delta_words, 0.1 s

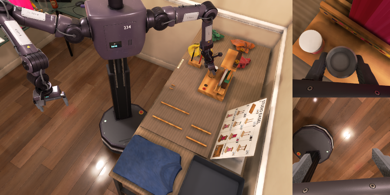R -435 841 574, 0 100 0, -95 0 -30, 110. L 578 1125 1136, 50 86 0, 0 -1 -100, 49. Base. Camera 2000, 3 80 61, 100 -3 0

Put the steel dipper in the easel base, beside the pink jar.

R near 1 tipaway 0 L down 6 away 1 tipaway 0 close 10 B500500500
